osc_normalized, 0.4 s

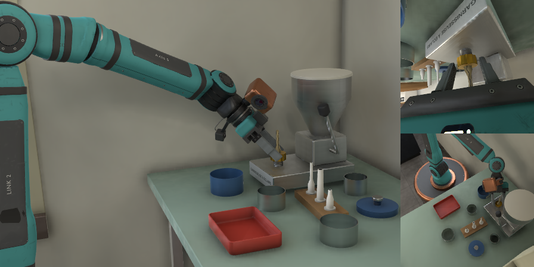R 739 61 82, 58 -38 -72, 55 84 0, 50. Camera 97 -1112 495, 34 91 -26, 93 -36 -5

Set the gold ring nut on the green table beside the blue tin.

[-0.003, -0.002, -0.002, 0.000, 0.000, -0.001, 0.81]
